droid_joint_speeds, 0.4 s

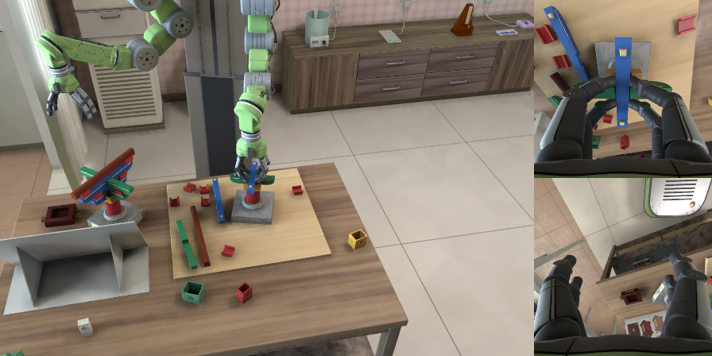R joints 48 -40 86 72 106 163 -31, 300 -437 1016, 0 0 -100, 0 100 0, 126, tips 18 -74 147, 18 74 147, -18 74 147, -18 -74 147. L joints 6 -12 50 77 116 153 23, 468 236 945, 0 1 -100, -5 100 1, 13, tips 19 14 146, 18 -15 146, -18 -15 146, -18 14 146. Torso joints 790. Base. Camera 1654 458 1937, -76 -11 -64, -15 99 0

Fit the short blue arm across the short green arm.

[0.00, 0.00, 0.00, 0.01, 0.00, 0.00, 0.00, 0.00, 0.000, 0.000, 0.000, 0.000, 0.000, 0.000, 0.000, 0.000, 0.000, 0.000, 0.000, 0.000, 0.00, -0.01, 0.02, 0.00, -0.01, 0.01, -0.01, 0.90, 0.000, 0.050, 0.023, 0.000, -0.069, 0.032, 0.000, -0.070, 0.034, 0.000, 0.070, 0.034, 0.001, 0.000, 0.000, 0.000]
